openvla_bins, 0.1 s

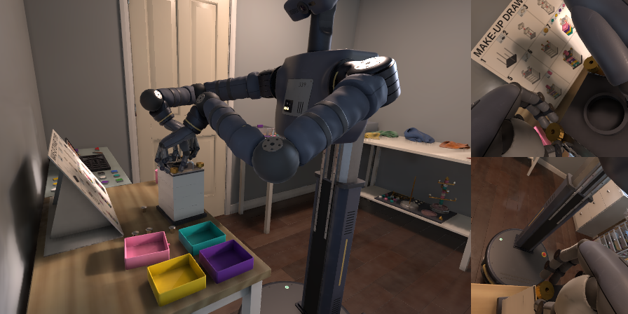R -185 -5 940, -3 97 26, 99 0 12, 26, tips 15 26 125, 24 67 126, 7 67 125, -10 40 66, -21 39 59. L -188 34 797, -3 97 26, 99 0 12, 24, tips 15 -28 124, 23 -67 125, 7 -67 125, -10 -40 66, -21 -39 59. Base. Camera 437, 3 -96 -26

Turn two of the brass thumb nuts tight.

128 128 128 128 128 128 42 128 130 128 128 126 128 128 127 128 128 128 128 128 128 128 128 128 128 128 128 128 10 128 123 127 127 131 127 127 131 127 128 128 128 128 128 128 128 128 128
